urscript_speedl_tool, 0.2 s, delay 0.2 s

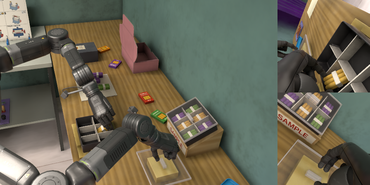R 120 771 697, 4 100 1, 94 -4 33, 26, tips 15 26 125, 24 67 126, 7 67 125, -10 40 66, -22 39 60. L -96 794 883, 40 91 11, -32 3 95, 15, tips 15 -25 124, 15 -67 126, 6 -43 69, -10 -41 61, -21 -40 56. Base. Camera 853, 2 58 81, 100 -4 0

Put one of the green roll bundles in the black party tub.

speedl(in_tool([0.000, 0.000, 0.000, 0.00, 0.00, 0.00]), a=5) # right
rq_move(186) # right
set_thumb([0.000, 0.000, 0.000]) # right
set_index([0.000, 0.000, 0.000]) # right
set_middle([0.000, 0.000, 0.000]) # right
set_ring([0.000, 0.000, 0.000]) # right
set_little([0.000, 0.000, 0.000]) # right
speedl(in_tool([0.000, 0.001, -0.007, 0.00, 0.00, 0.00]), a=5) # left
rq_move(192) # left
set_thumb([0.000, 0.010, 0.000]) # left
set_index([0.001, -0.021, 0.000]) # left
set_middle([0.000, 0.000, 0.008]) # left
set_ring([0.000, 0.000, 0.008]) # left
set_little([0.000, 0.000, 0.000]) # left
set_base([0.000, 0.000, 0.00])
